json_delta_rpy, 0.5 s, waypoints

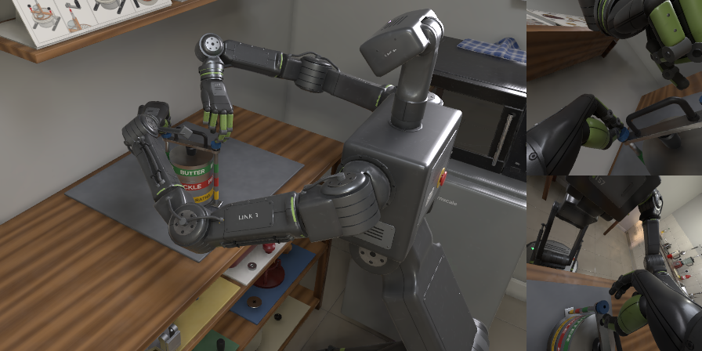R 503 -16 246, 10 15 -98, -83 55 0, 36, tips 15 21 124, 23 72 125, 6 72 125, -10 40 66, -22 39 60. L 655 16 227, 28 -51 -81, -40 71 -58, 0, tips 15 -44 122, 24 -50 125, 6 -50 126, -10 -41 62, -21 -39 56. Base. Camera -190 975 933, 40 -73 -56, -86 -51 5

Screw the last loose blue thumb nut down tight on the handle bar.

{"right": {"position": {"x": 4.1, "y": -0.1, "z": -21.5}, "rotation": {"roll": 0.1, "pitch": 0.0, "yaw": 0.0}, "thumb": {"thumb_x": -0.1, "thumb_y": 0.1, "thumb_z": 0.0}, "index": {"index_x": 0.6, "index_y": -0.8, "index_z": 0.7}, "middle": {"middle_x": 0.0, "middle_y": 0.1, "middle_z": 0.0}, "ring": {"ring_x": -0.1, "ring_y": 0.0, "ring_z": 0.0}, "little": {"little_x": 0.2, "little_y": 0.0, "little_z": 0.1}}, "left": {"position": {"x": 0.4, "y": -1.2, "z": -6.3}, "rotation": {"roll": 0.4, "pitch": 0.2, "yaw": -0.4}, "thumb": {"thumb_x": 0.2, "thumb_y": -2.7, "thumb_z": -0.9}, "index": {"index_x": 0.0, "index_y": 3.0, "index_z": -1.0}, "middle": {"middle_x": -0.2, "middle_y": 3.1, "middle_z": -1.3}, "ring": {"ring_x": -0.1, "ring_y": -0.1, "ring_z": -0.6}, "little": {"little_x": 0.3, "little_y": 0.1, "little_z": -0.1}}}
